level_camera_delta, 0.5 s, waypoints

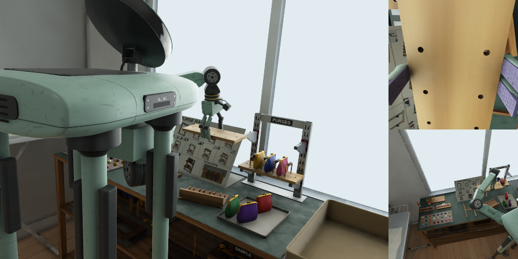R 101 297 1245, 11 98 15, -60 19 -77, 102. Base. Camera 1354, 1 23 97, 100 -6 0

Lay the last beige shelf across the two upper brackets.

R690457483502500499491 B500500500
